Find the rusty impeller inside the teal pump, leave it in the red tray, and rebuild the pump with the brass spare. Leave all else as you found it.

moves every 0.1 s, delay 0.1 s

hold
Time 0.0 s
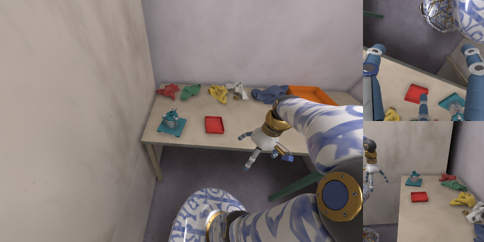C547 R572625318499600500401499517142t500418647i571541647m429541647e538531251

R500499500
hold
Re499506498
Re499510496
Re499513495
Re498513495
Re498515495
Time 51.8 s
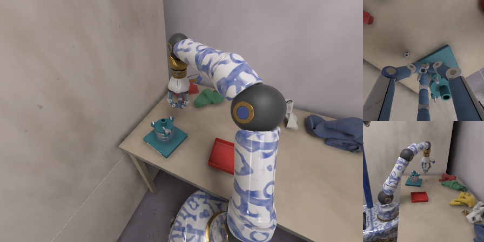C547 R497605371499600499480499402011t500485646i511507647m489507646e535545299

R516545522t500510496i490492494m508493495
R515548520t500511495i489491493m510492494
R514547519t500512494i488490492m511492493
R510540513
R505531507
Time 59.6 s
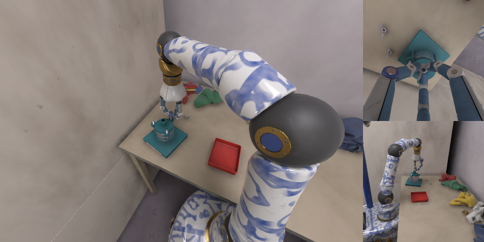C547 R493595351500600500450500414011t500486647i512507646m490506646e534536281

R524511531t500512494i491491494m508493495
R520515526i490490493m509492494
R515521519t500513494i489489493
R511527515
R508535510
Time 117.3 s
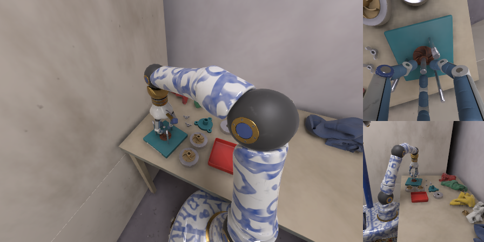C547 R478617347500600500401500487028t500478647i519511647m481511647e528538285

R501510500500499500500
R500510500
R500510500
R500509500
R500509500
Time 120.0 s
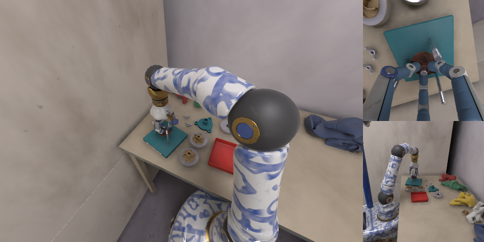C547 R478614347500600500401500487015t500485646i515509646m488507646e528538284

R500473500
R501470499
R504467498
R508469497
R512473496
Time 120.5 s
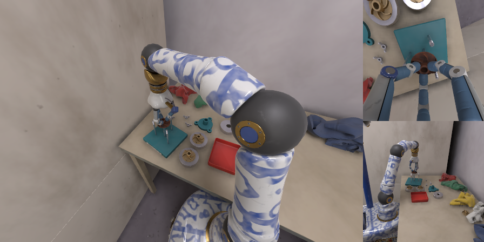C547 R479599347500600500401500486015t500485646i515509646m488507646e528537282

R517480494
R522486492
R528493489
R533498487
R539504486
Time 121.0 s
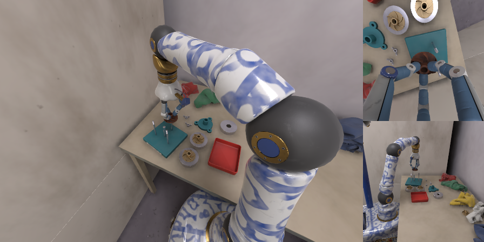C547 R490591342500600500401500486015t500485646i515509646m488507646e533533271

R542510485
R544517484
R545522483
R546527483
R547530482
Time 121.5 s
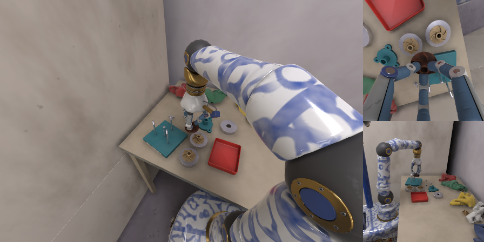C547 R512599334499600500401499486015t500485646i515509646m488507646e535531254

R548531482
R548531482
R545529483
R540527485i484491491m514491491
R531520489
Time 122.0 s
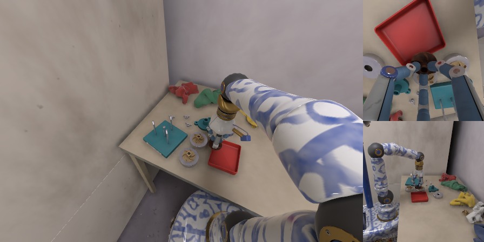C547 R537616324499600500401499487015t500485646i515509646m488507646e535532245

R521513493
R510506496
hold
R500499500500500499500
hold
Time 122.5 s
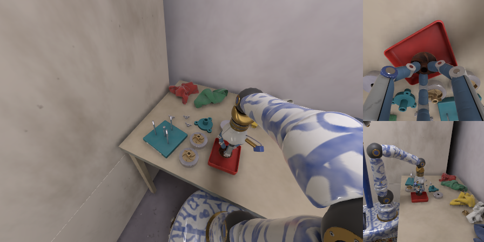C547 R544621321499600500401499487015t500485646i514509646m488507646e535532245

R500500500
R500507500
R500514500
R499518500
R499518499
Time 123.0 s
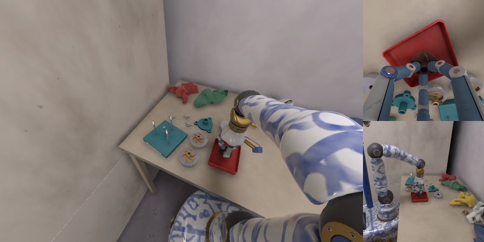C547 R544625321500600500401500487015t500485646i514509646m488507646e536531247

R500514499
R500509500
R500504500
hold
hold
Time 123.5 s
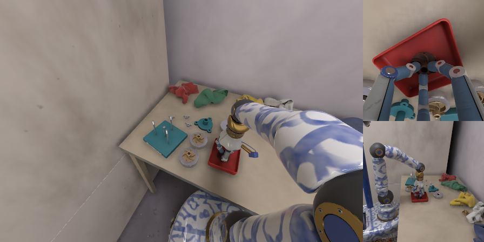C547 R544631321500600500401500487015t500485646i514509646m488507646e536531249

R500500500500499500500t500506497i492495496m507495496
Rt500501500i499500500m501500500
Rt500499500i501500500m499500500
Rt500498500i501501500m499501500
R500500500t500498500i502501500m498501500
R500498500t500497500i502501500
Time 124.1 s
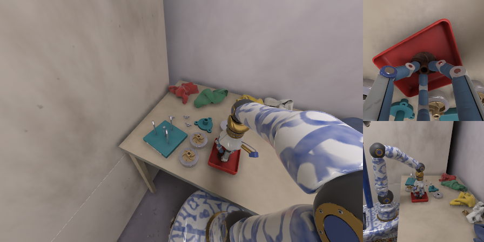C547 R544631321500600500401500486019t500483646i516510646m486508646e536531249

R500491500t500490500i508504500m491505500
R501483501t500486500i512506500m487507500
R507481504500501500500t500489500i509505500
R515484509
R528490517
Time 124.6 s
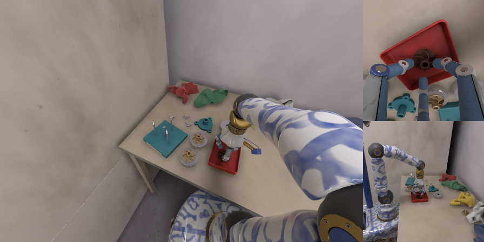C547 R546624322500600500401500486045t500469647i526516646m474515646e536531248

R539494524i501500500m499501500
R548497530500501500500
R553498532
R555500533500502499500
R555500534
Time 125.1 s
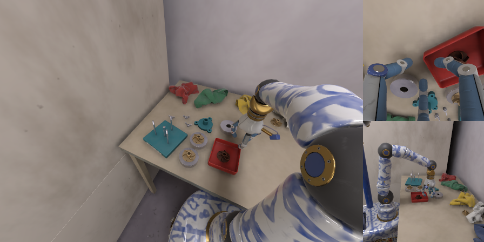C547 R569621336499600499401499488048t500468647i528516646m472516647e543532267

R555500534501502499500
R555499534
R556499534501501499500
R555500534501501499500
R555500534501502499500
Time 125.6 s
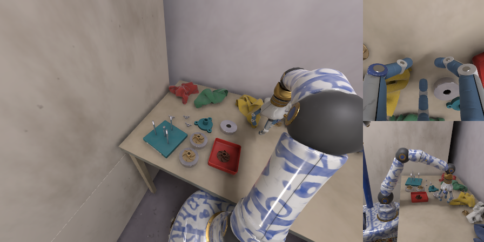C547 R598621353499600499400499490048t500468647i528516646m472516647e557542289

R554500533
R552500532501501499500
R547500530501501499500
R536500523
R524500515
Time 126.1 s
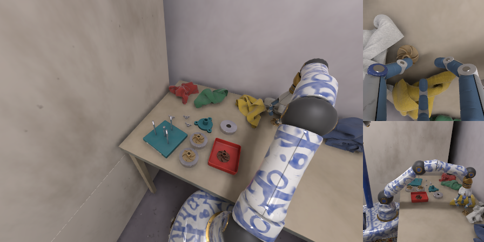C547 R625621369500600499400500492048t500468647i528516646m472516647e576563307

R511499508
hold
R500500501
hold
R500501500500502500500t500503500i498499500m502499500
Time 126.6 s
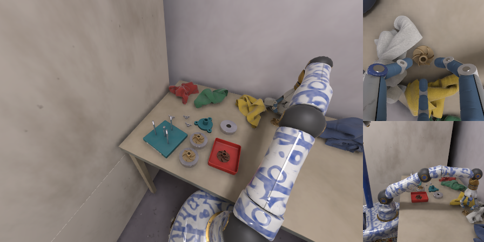C547 R629621372500600500400500492048t500468647i528516646m472516647e579567309

R500504499500512500500t500508500i493496500m507496500
R500509499500521500500t500501500i498499500m502499500
R501513499500524500500t500505498i492496497m508496497
R501513500501523500500t500504500i497499500m503499500
R501513500501514500500t500504501i497498501m503498501
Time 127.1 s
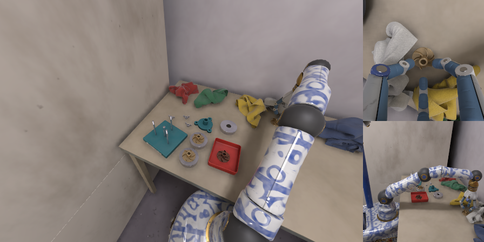C547 R630626371500600500402500521035t500474646i522513645m478513645e578567309

R500512499500505500500t500502501m501499501
R500512500t500502499i498499499m502499499
R500510500t500508497i491495496m510495496
R500506500t500502499i498499499m502499499
Rt500505499i494496498m506496498
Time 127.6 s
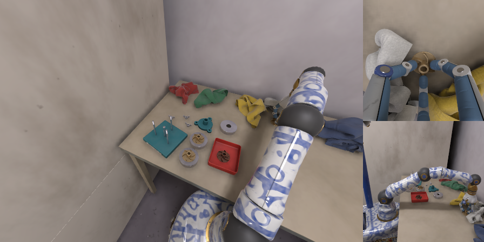C547 R630632371500600500404500530022t500481645i516509644m484509644e577567309

Rt500507497i490494495m509494495
Rt500509496i488493494m511493494
Rt500495502i505503503m495503503
Rt500497502i503502503m497502503
Rt500502499i497499499m503499499
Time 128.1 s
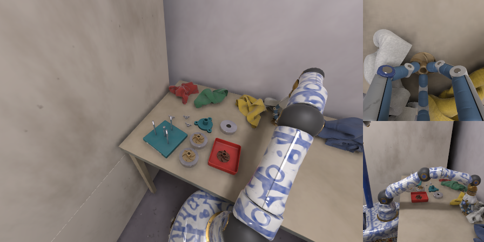C547 R630632371500600500404500529020t500481645i515508645m485508645e577567309

R500500500500501500500t500509496i489494494m511494494
Rt500512495i486492492m515492492
hold
Rm512493494
hold
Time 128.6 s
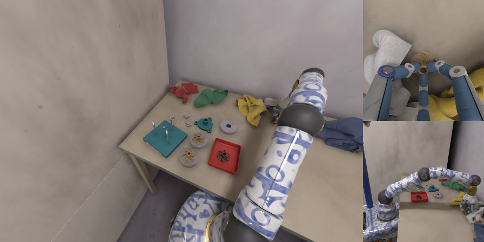C547 R630632371500600500405500530015t500484645i513508644m487508644e577567309

hold
R498490500
R494481499
R484473497
R473471495
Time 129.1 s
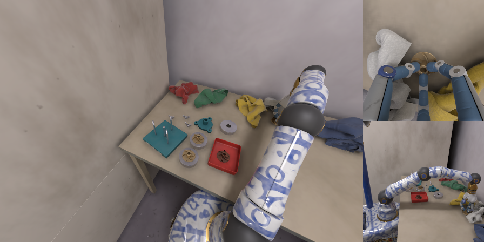C547 R628627371500600500405500530002t500490642i507504641m493504641e575564308

R462472493t500504499i494497498m506497498
R456476492t500493505i507505506m493505506
R470486494t500496505i505504506m496503506
R489495498t500498503i503502504m498502504
R500501500t500503501i499499502m502499501
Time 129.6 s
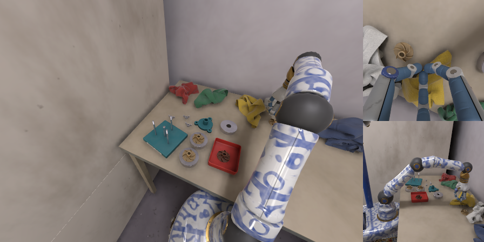C547 R611615368501600500405501530010t500486646i511506646m489506646e565552302

Rt500505500i496498500m504498500
Rt500505500i496498500m504497500
R501500500t500498500i502501500m497502500
R507502501500499500500t500490500i508505500m491505500
R515506503500497500500t500485500i513507500m487508500
